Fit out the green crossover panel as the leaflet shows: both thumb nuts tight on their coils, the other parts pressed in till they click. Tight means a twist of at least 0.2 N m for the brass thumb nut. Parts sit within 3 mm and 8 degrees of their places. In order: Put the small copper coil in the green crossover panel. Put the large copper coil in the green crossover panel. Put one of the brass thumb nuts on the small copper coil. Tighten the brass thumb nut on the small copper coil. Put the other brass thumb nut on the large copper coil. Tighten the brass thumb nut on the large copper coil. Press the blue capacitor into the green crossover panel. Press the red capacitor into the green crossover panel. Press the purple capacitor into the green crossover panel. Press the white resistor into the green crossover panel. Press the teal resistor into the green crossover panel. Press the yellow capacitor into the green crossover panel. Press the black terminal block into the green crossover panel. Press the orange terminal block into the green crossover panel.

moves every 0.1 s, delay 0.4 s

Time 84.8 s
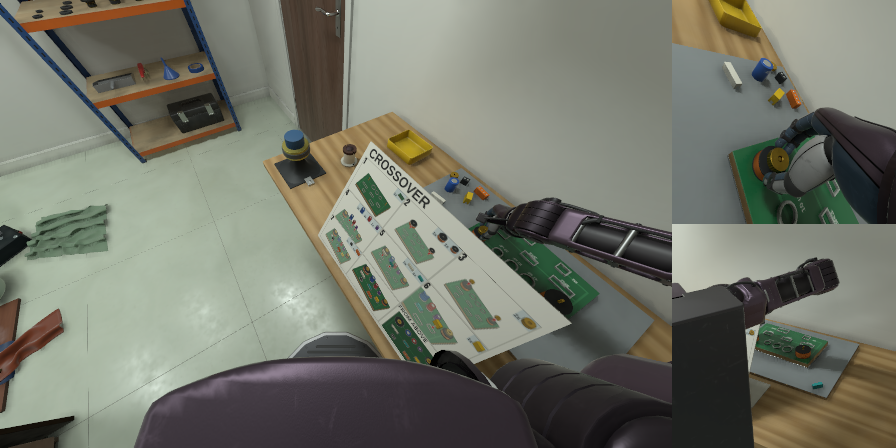C558 R599630324500600498526502596031t513518605i520561606m505560606r492535550l482534545e618555247

R500499501501466500500r500499502
R499499501501466500500l500500501
R498499501500465500500r500500501l501499502
R498500500500458500500
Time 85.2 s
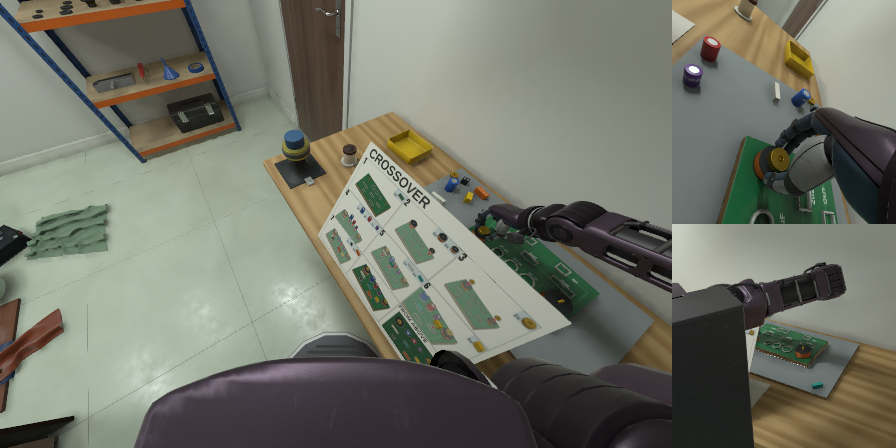C558 R600630324500600499476501597030t513518605i520561606m505560606r492534554l482533547e618555244

R498499500500450500500
R498499500501443501500l500500501
R497499501501440501500
R497499500500454501500e486515535
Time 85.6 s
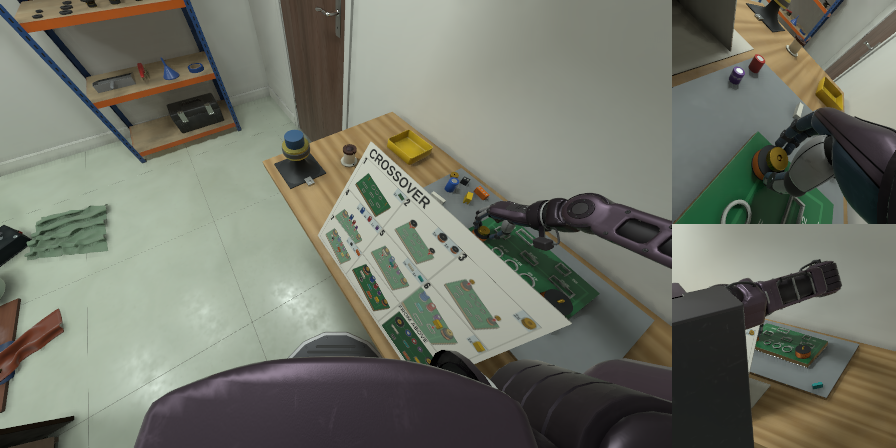C558 R600630324501600499434501575030t513518605i520561606m505560606r492534555l482533549e617554251

R498499500500476500500
hold
hold
hold
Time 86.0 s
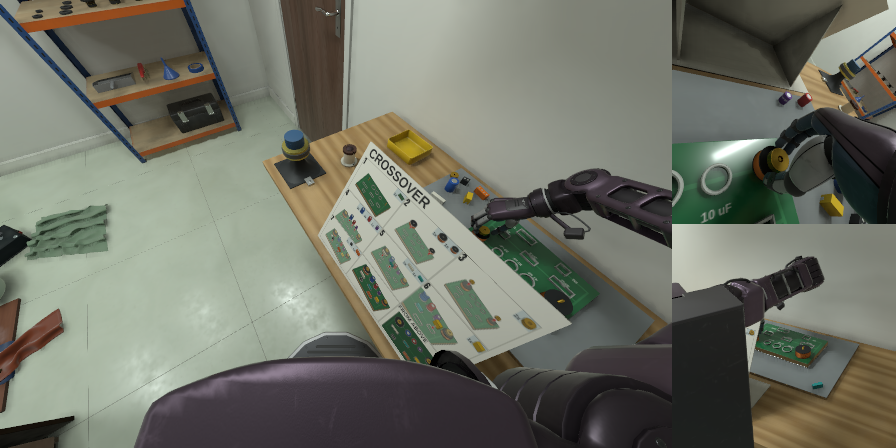C558 R599630324499600501401499513030t513518605i520561606m505560606r492534555l482533550e612557266

Rt500506500i500494500m500494500
hold
Rt500506500i500494500m500494500
Rt500503499i500498499m500498499
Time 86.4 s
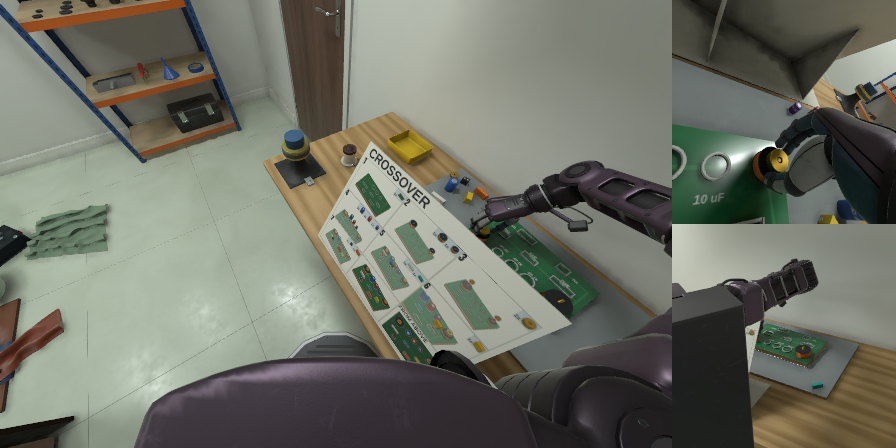C558 R599630324500600500400500507030t513518605i520561606m505560606r492534555l482533550e612558267

Rt501515496i499493498m500493497r500500498l500500499
Rt502525490i498488495m499488494l501500498
R499499499500506500500t503526489i498487495m499487494r500500497
R499499499500524500500t502526490i498486496l501500498
R499499500500543500500t502526489m500486494r500500498l501500498
R499499500500554500500t502522492i499488497m500489496r500500498
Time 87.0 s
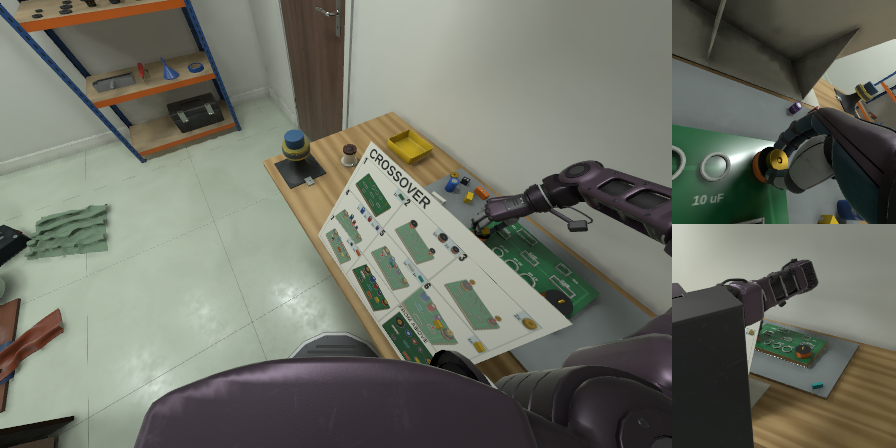C558 R600630324500600500400500507020t513523605i520556605m505556605r492534555l482533550e612558267

R499499500500554500500t501519494i499490497m500490497r500500498l500500498
R499499500500548500500r500500498l500500498
R500499500500541500500m500490496r500500498
R500499500500537500500t502518494r500500498l500500498
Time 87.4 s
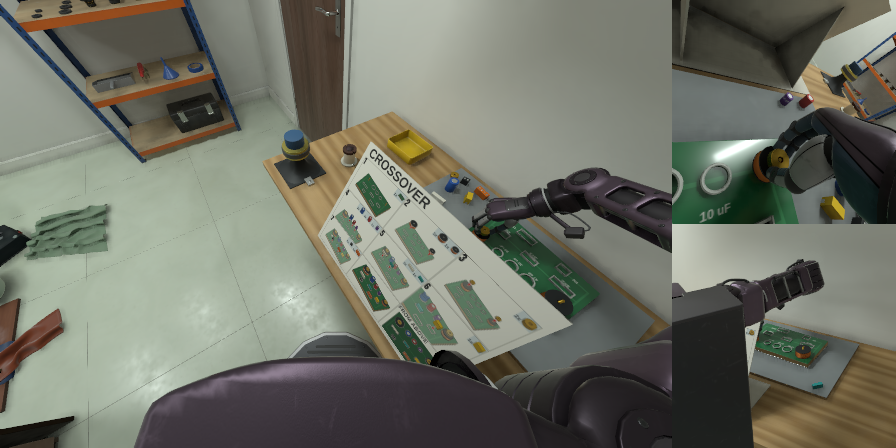C558 R600630324500600500409500542018t513524604i520555605m505555605r492534552l483533547e616557256

R499499500501535500500t502516495i498491498m500491497r500500498
R499499499501534500500t502515495i498492497m500492497l500501499
R499500499500535500500t501514496i498492498m500493497r499501499
R499500500500538500500t501513496
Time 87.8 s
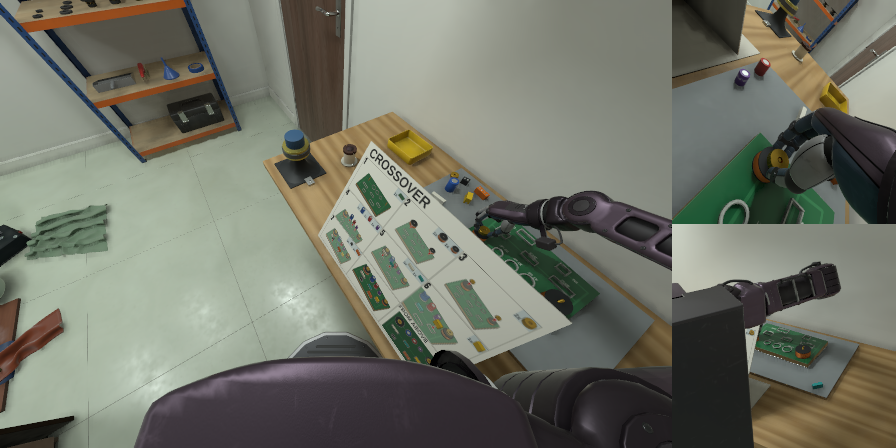C558 R600630324500600499451501587019t512524604i521555605m505555605r492534550l483533545e618556246

R500499500500542500500t502515496m500491497l500501499
R500499500500546500500t502516495i499490497r500501499e499499517
R500499500500551500500m500491497
R500499500500554499500r500501499l500501499
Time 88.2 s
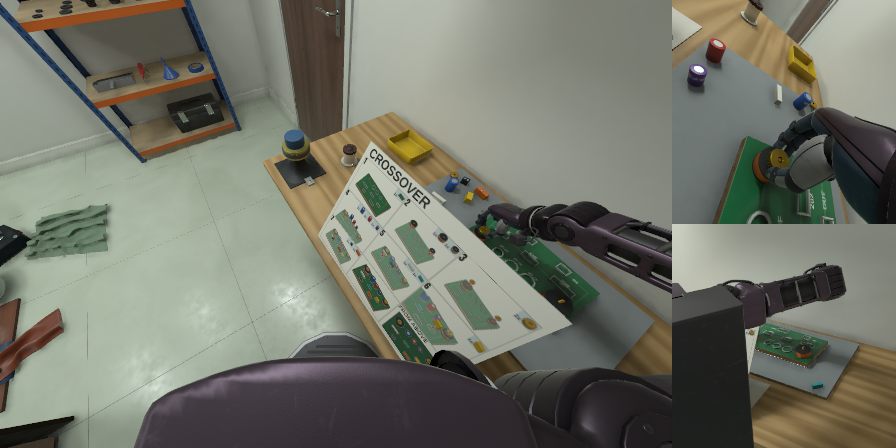C558 R599630324500600499493501600019t512524604i520555605m505556605r492534548l482534544e618556244

R500499500500556499500e490501542
R500499500500553500500t502515496i498492498m500492497
R499500500500543500500t502513496i498493498m500493497r500501500
R499500499499534500500t504515496
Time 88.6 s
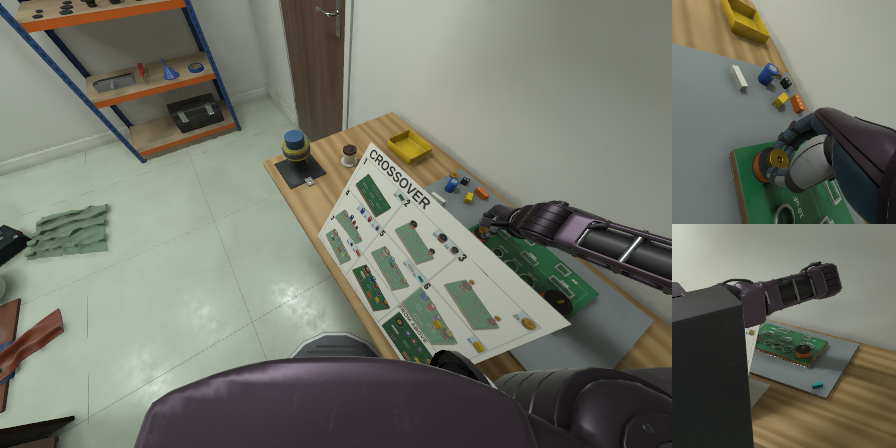C558 R599631324499600500553501585019t513524604i521555605m505555605r492535547l482534543e617557252

R499499499499529500500t505514496
R500498499500525499500t506514496i498493498m500492497
R500499499500515499500t506516496i498492498m499491497e488483520
Rt507516495
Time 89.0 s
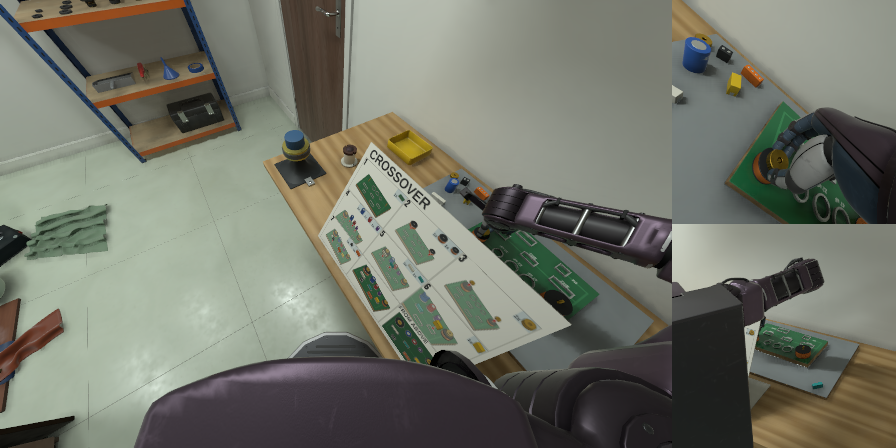C558 R599631324499600500593501537019t510523604i521554605m505555605r492536547l482535542e612555267

hold
Rt508516495i498493498m500492497
Rt507513497i498494498m500494498
Rt503506499i499498499m500498499
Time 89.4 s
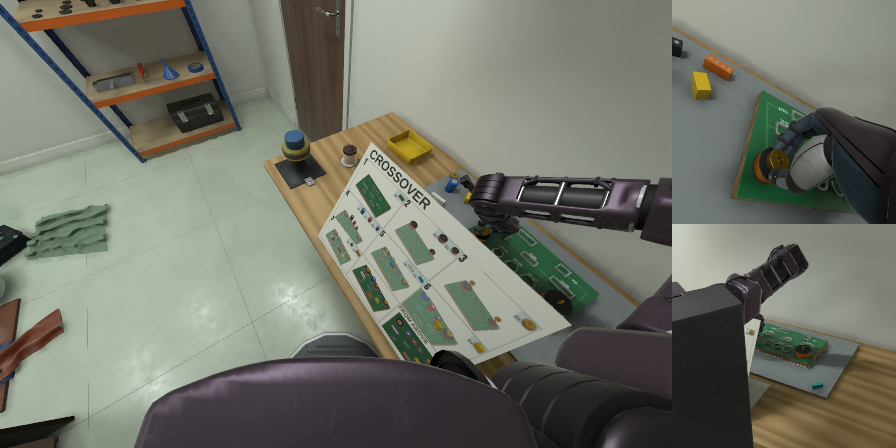C558 R600630324500600500599500511019t510523604i520554605m506555605r492536547l482535542e608548276

R499499499500501500500t499499500i500501500m500501500
Rt500497500i500503500m500503500
Rt500496500i500504500m500505500
Rt502495500i500506500m500506500r500498502l500499503
Rt502497500m500503500r500499503
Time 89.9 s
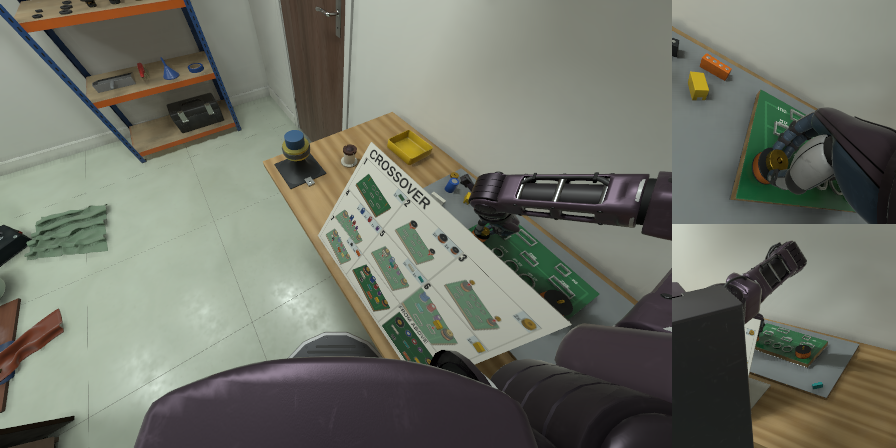C558 R600630324500600500599500511021t510522605i520555605m505555605r492536547l482535542e607548276

Rt502499500i500502500r500498506l501498505
R499499500500498500500r500500504l500499502
R499499500500481500500
R499500499500460500500t501500500r500500502l500500501e519510465
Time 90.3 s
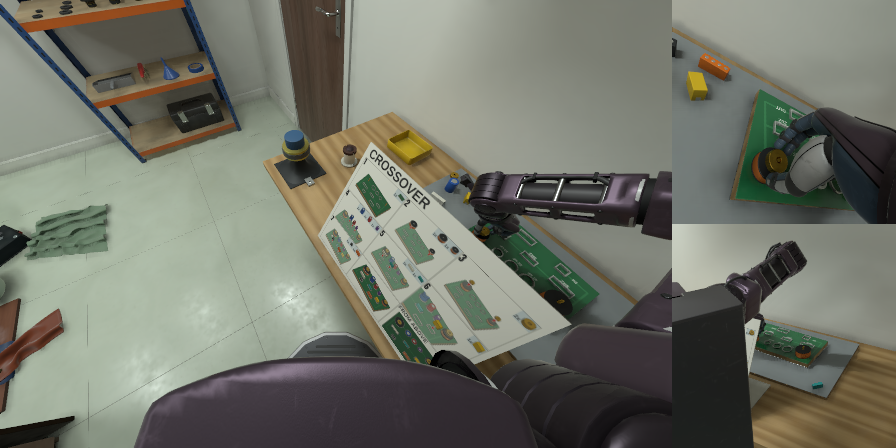C558 R600630324500600500600500510031t511517605i520561605m505561605r492535549l482534544e607548276

R499500498500444500500e527519445
R499499498501439500500r500500502
R500498499501439500500l500500501
R499497500501439500500r500500501l500500501
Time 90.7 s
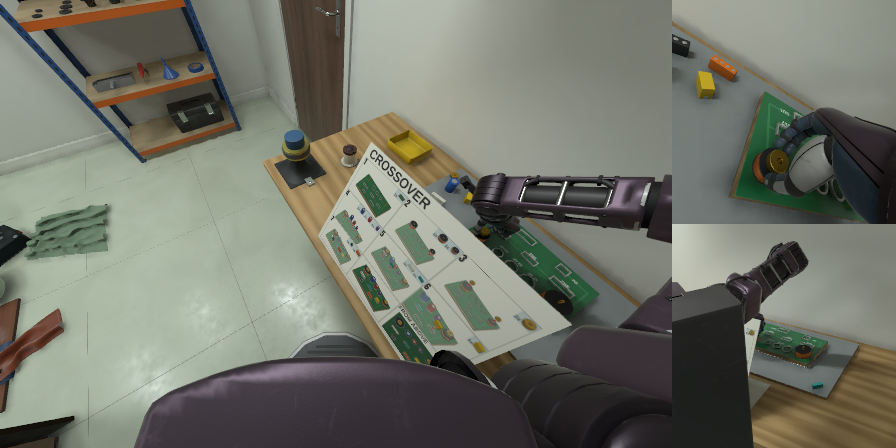C558 R600630324500600500595501533031t512518605i520561605m505561605r492535553l482533547e611548270

R500497500501456500500l500500501
R500497501502479500500r500499501l500500501
R500499501
Rl501500501
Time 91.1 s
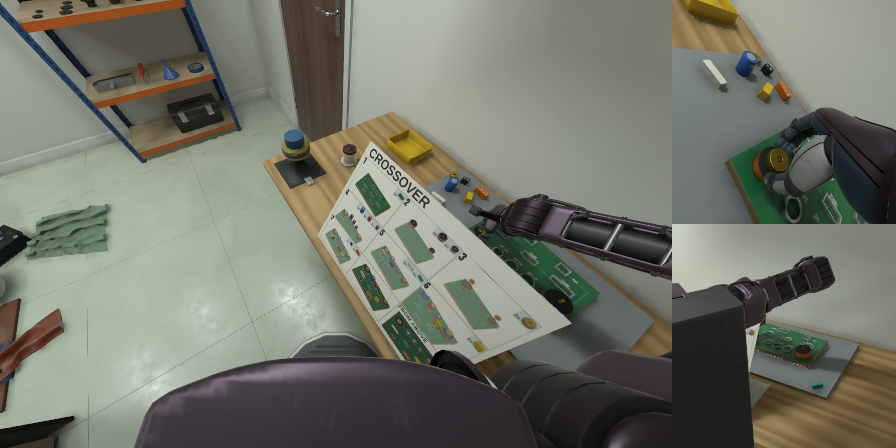C558 R599630324500600499542501591031t513518605i520561605m505561605r492535555l482533548e617554250

hold
hold
hold
hold
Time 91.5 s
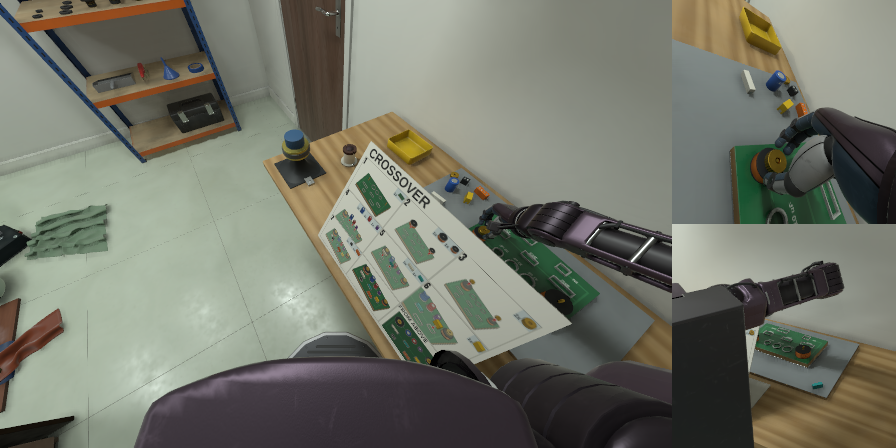C558 R600629324500600500525500597031t513518605i520561605m505561605r492534556l482533550e618555246

R498501500
hold
R499500499
hold
R499499500
Rt500505500i500495500m500495500
hold
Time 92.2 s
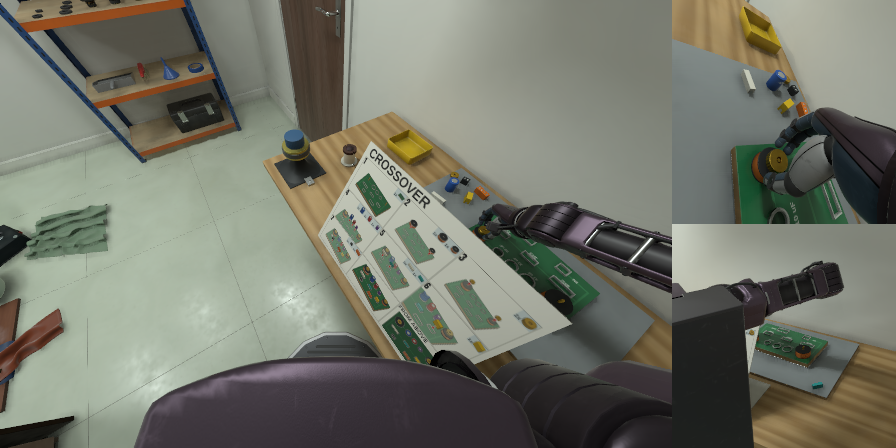C558 R599630324500600500525500597031t513518605i520561605m505561605r492534556l482533550e618555246

Rt500505500i500494500m500495500
Rt500505500i500494500m500495500
Rt500502499i499498499m500498499
Rt501515496i498493498m500493497r500500498l500500499
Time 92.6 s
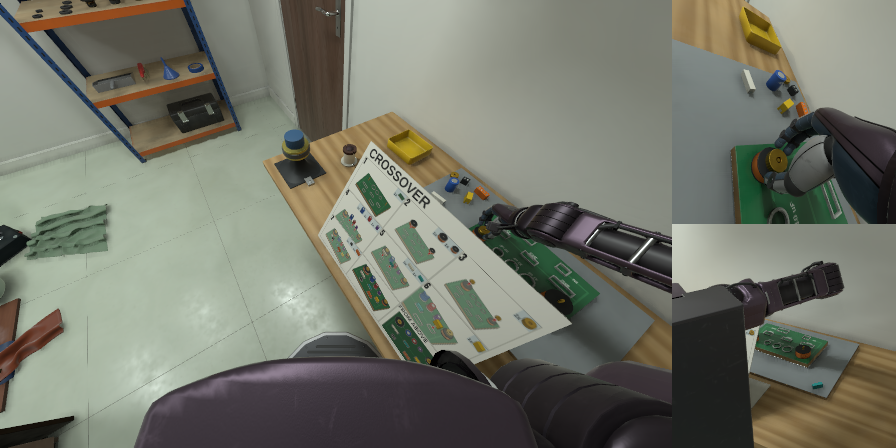C558 R599630324500600500525500597024t513521605i520557605m505557605r492534556l482533550e618555246

Rt503526490i498488495m500488494l500500498
Rt504531486i498484494m499485493r500500497
R499500499500507500500l500500498
R498500499500525500500t504530487i497484495m499485494r500500498l501500498
R498501499499542500500i497484494r500500498
R498501499500551500500i496483494r500500498l501500498
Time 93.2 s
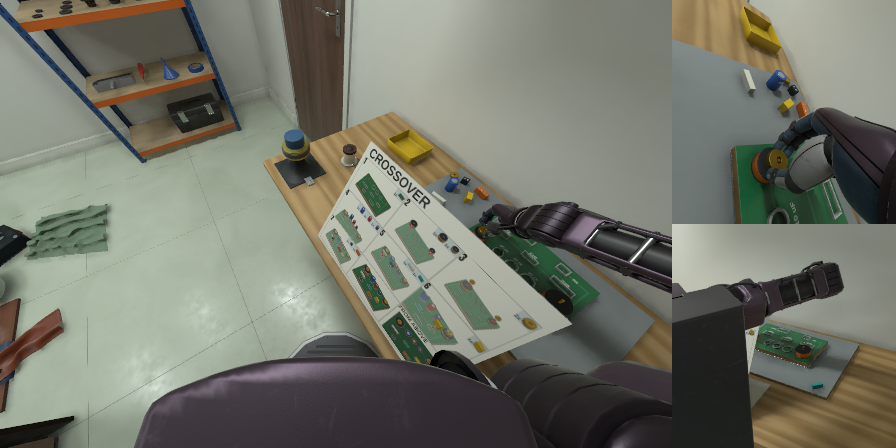C558 R599630324500600500525500597018t512524604i521555605m505555605r492534554l482533548e618555246

R498501499500552500500
R498501499499551500500t511529487m500483492r500500498l500500498
R498501499499545500500
R499500498499529500500t515528488r500500498
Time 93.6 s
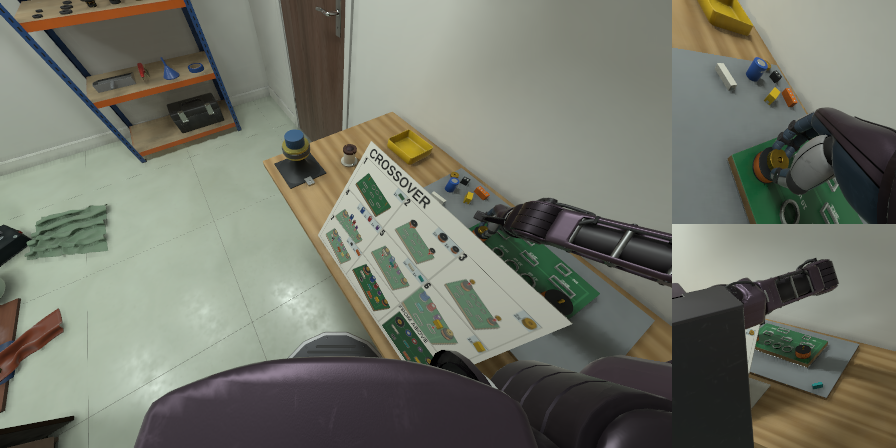C558 R599630324499600500564500577017t507525603i521554605m504556605r492533551l483533546e617554255

R499500498
R499500497499503500500t518528488r500501498l500501499
hold
Rt519528487i497484494
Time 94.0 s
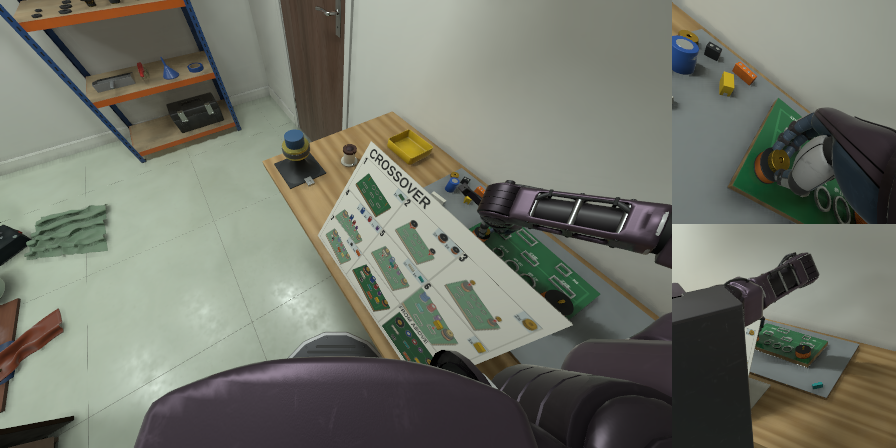C558 R599630324500600501595500530015t504527603i521553605m504556605r492533549l483533544e611553268

Rt514527488m500487494
Rt507514496i498491497m500494498
Rt498500500i499500500m500501501
Rt499497500i499502500m500504500
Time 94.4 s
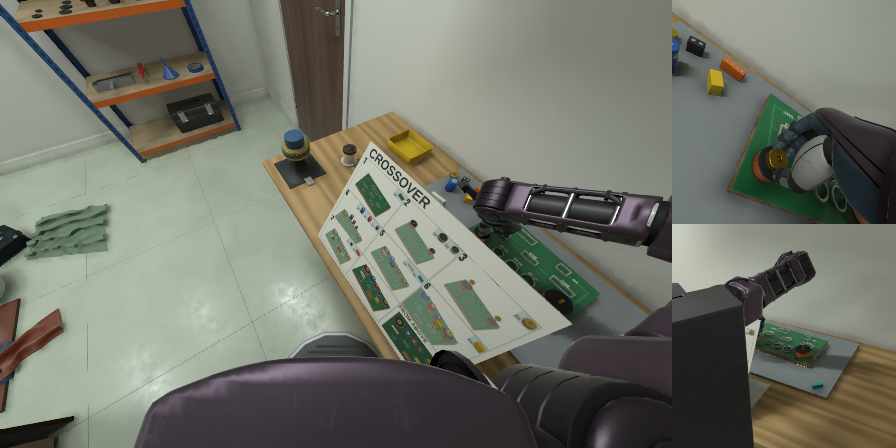C558 R599630324500600500596500528015t507527603i521555605m504552604r492534548l482534543e611553270

Rt499495500i499503500m500505500
Rt503491501i499505500m501507500r500500502l500500501
Rt505493501i499505499m501507500r500501504l500499503
Ri499503499m502505500r500499505
Rt504499500i500500499m501500500r500500503l500499505
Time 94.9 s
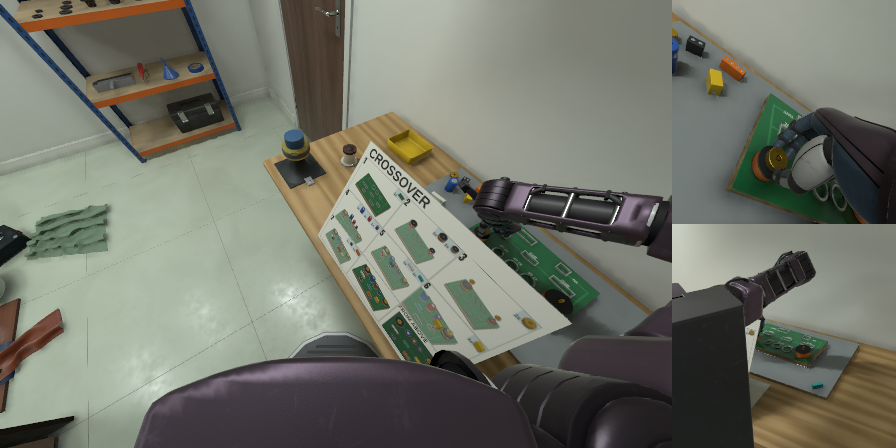C558 R599630324500600500596500527019t506525603i521558606m503555605r492534548l482534543e611553270

R499499500500489500500i500499500
R499499500500471500500t502500500r499500502e511498478
R500499500501456500500e515504460
R500498499501451500500l500500501
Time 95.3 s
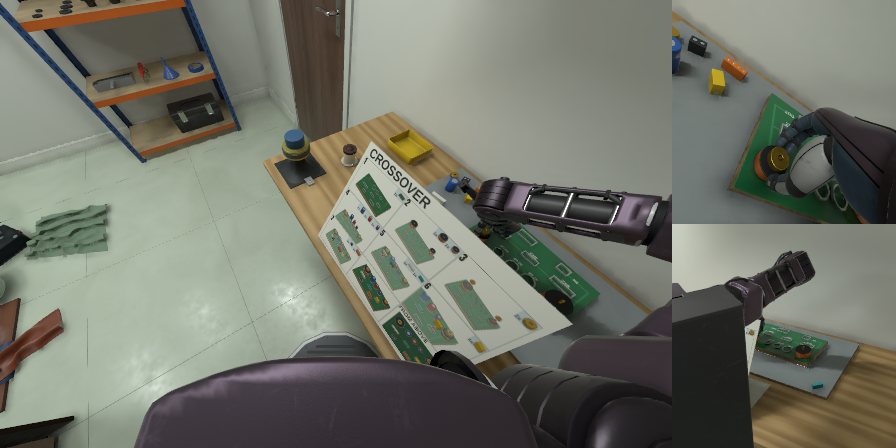C558 R599630324500600500596500528032t510518604i520562605m505563605r492534552l482533546e611553270

R501498499501450500500i500499500r500500502
R501497499500449500500
R501498500501461500500
R500498501502479500500
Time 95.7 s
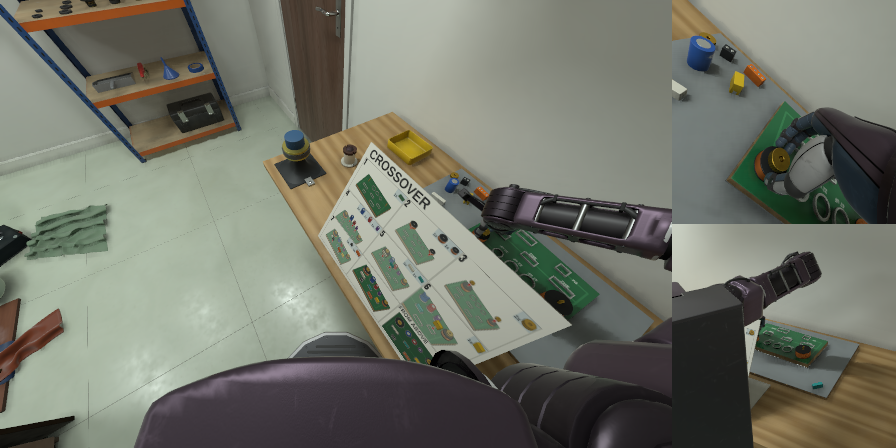C558 R599630324500600500578500562031t512518604i520561605m505561605r491534554l482533549e616554258

hold
R499499500500499500500
hold
R500500500
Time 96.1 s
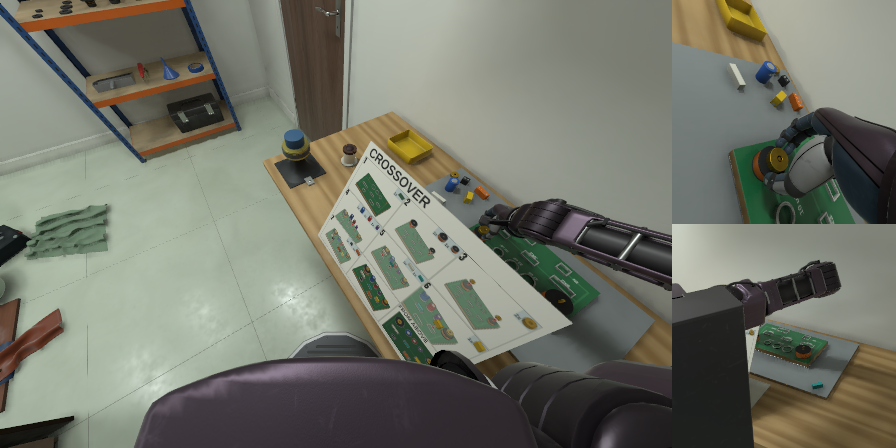C558 R599630324500600500532500595030t512518604i520561605m505561605r492534555l482533550e618555247

hold
R499500500t500504500i500496500m500496500
hold
Rm500496500
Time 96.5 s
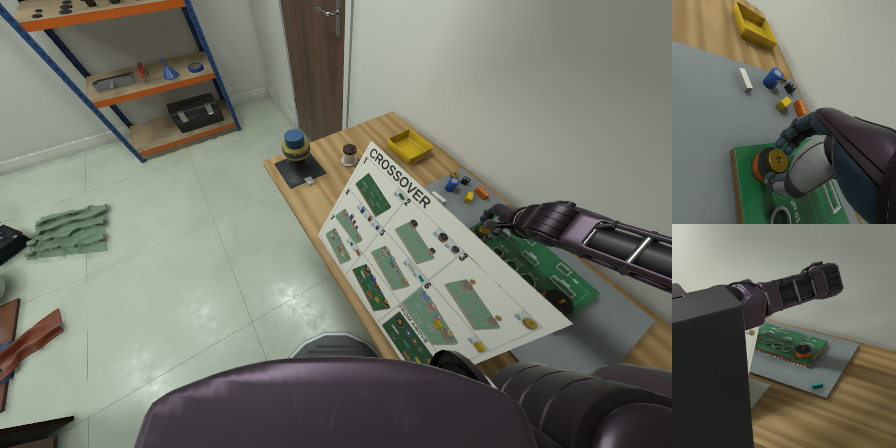C558 R599629324500600500529500596030t512518604i520561605m505561605r492534555l482533550e618555246

Rt500504500i500496500m500496500
Ri500496500m500496500
Rt500501500i500501500m501500500
Rt501511497i499495499m500495498r500500499l501500499
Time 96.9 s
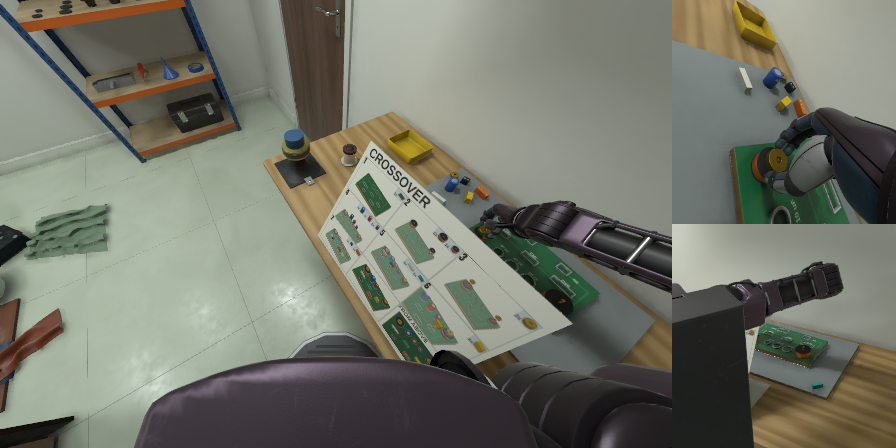C558 R599629324500600500530500596024t513521604i520557605m505557605r492534555l482533550e618555246

Rt502523492i498489497m500490496r500500497l501500498
R499500500500504500500t503526490i498487496m499487495
R498501499500520500500t502520493i499490497m499490496l501500498
R497502498500537500500t502521492i499488496m499489495r500500498l500500498
R498502498500547500500t503522492m500488495r500500498
R498501499500550500500t506523492i498487496m500486494r500500498l500500498
R498501499499547500500t509525490i497486495m500484493r500500498
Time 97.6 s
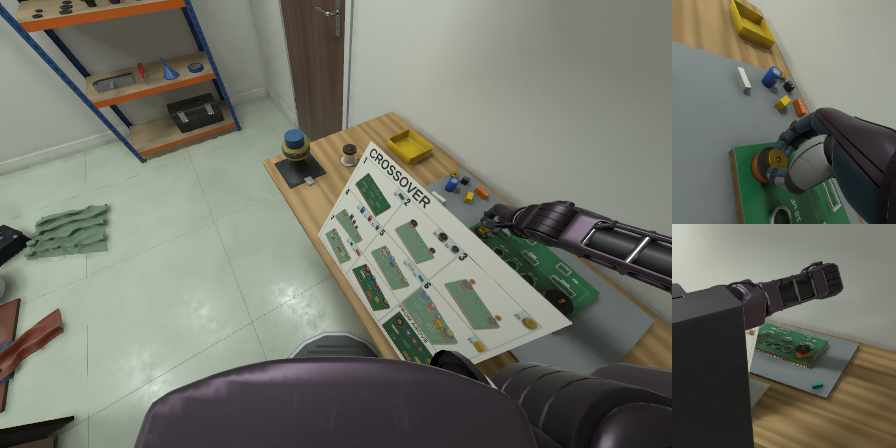C558 R599630324500600500538500592019t512524604i520556605m505555605r492534553l482533548e618555248

R497501499499544500500t512527488i496485495m499482492r500500498l500501498
R498500499499532500500t515527488r500500498
R498500499t517526489r500501498l500501498
Rt518525489i496483493m497483492e494489512
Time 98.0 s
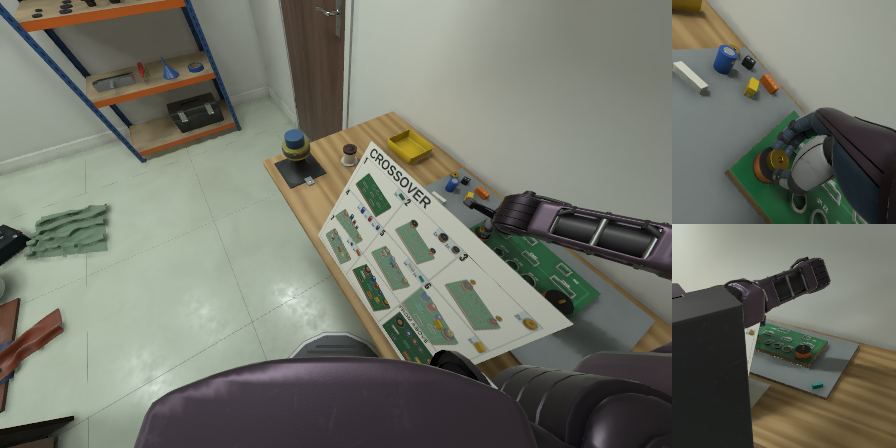C558 R599630324500600501585500553016t504527603i522554605m506556605r492533551l482533546e614555261

hold
Rt519525488r500501499l500501499e497494504
Rt519526487m498486493
R496499503500500500500t518525488i498481493m499490495
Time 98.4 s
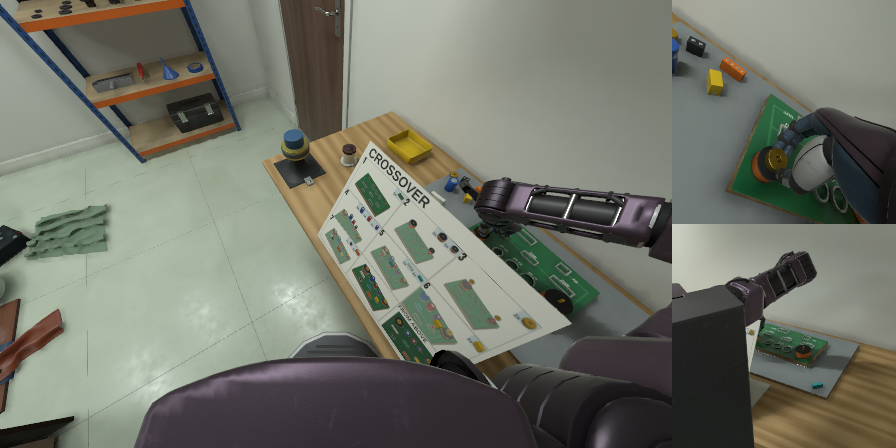C558 R599630324500600500596500528014t504528602i521555605m508554605r492534548l482534544e611553269

hold
Ri498479492m500495498r499501499
Rt511516494i498486496m500497499r500501500
Rt502504499i499497499m500499500r500500501
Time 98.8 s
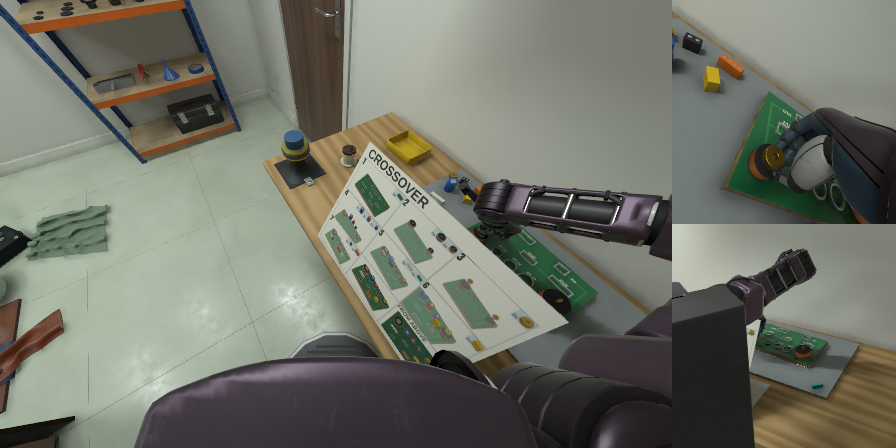C558 R599631323500600500596500527010t509529602i519556605m504547602r492535547l482535543e611552271

Rt500498500i499502500m500502500r500499500
Rt500496500i499503500m500504500
Rt501492501i500505500m500508501r500500501l500500501
Rt504490502i500505500m501511502r500498502l500499503
Rt504492502m501512503r500499505
Rt503496501i500499500m502510502l501498504
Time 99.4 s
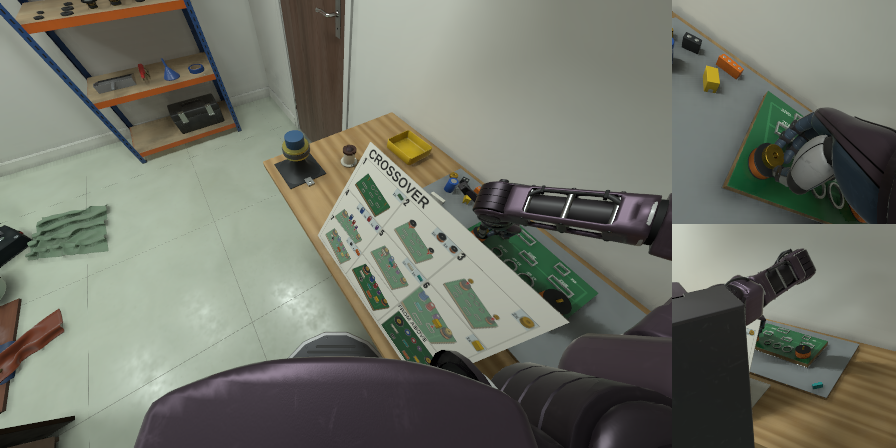C558 R599631323501600500596500527014t507527602i519559606m504549602r492535547l482535543e611552271

R499500500500494500500m501506501r500500503l500499502
R499499499500478500500t501500500m501500500r500500502
R500499499500462501500m500497500r500500502l500500501e516507464
R500499499500452501500
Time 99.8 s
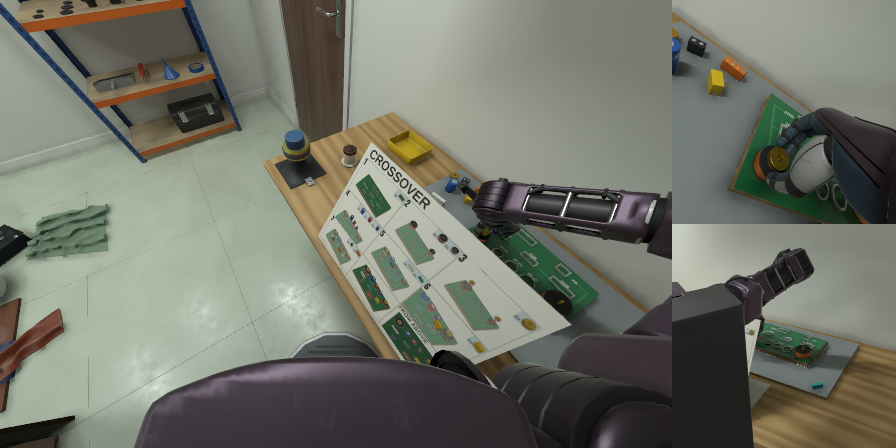C558 R599631324500600500596500527032t512518604i520564606m505562605r492533551l482534546e611552270

R501498499501450500500r500500502l501500501
R500498500501449500500l500500501
R500498500501455500500l500500501
R500498501501472500500l500500501
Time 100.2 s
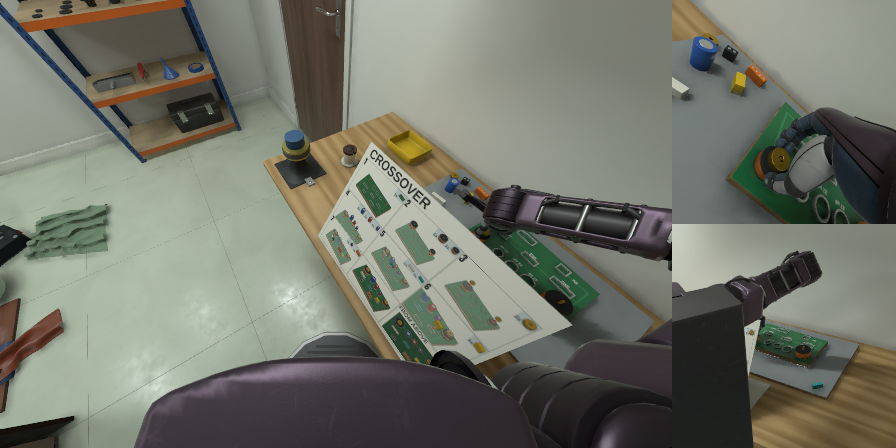C558 R599630324499600499577501563031t512518604i519561606m506561605r492533554l482533548e615553260

R500499501501489500500l500500501
hold
hold
Rt500502500i500497500m500497500l501500501
